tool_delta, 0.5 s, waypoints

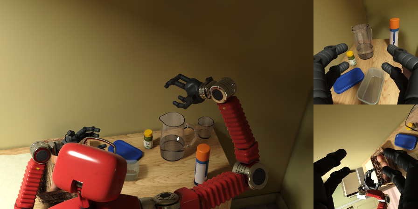R 70 865 1178, -68 46 58, 42 88 -20, 62, tips 18 -40 147, 18 38 147, -18 38 147, -18 -38 147. L -234 1067 1115, 89 16 43, 40 20 -89, 66, tips 18 43 147, 18 -38 147, -18 -38 147, -18 38 147. Camera 1333, 0 62 79, 100 0 0

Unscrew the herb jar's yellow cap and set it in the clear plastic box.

R545523608469489570495t500504500i500499500m500499500r500501500 L464521560513495486496t500496500i500500500m500500500r500500500
